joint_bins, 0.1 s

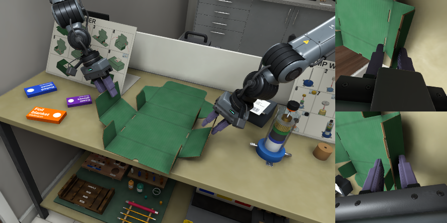R joints 73 71 -113 109 -36 4 -49, 377 -285 113, 8 47 -88, -15 -87 -47, 30. L joints 79 37 -114 95 -39 8 -43, 438 91 113, -8 -47 -88, 14 87 -48, 30. Torso joints 591. Base. Camera 1032 44 599, -78 -13 -61, -23 97 8

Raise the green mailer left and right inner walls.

135 118 125 135 124 118 143 81 131 118 130 131 123 121 140 81 129 128 128 128
